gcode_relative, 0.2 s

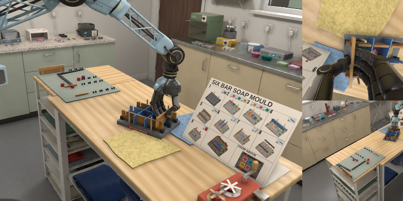R 600 -620 101, -1 5 -100, -3 100 5, 3, tips 0 -15 176, 30 11 178, 0 11 178, -30 10 178. Camera -442 -1201 681, 77 49 -40, 55 -83 5

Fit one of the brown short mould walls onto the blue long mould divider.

G91 G1 X-0.2 Y-0.1 Z-12.2 A0.0 B0.0 C0.0 S0.0
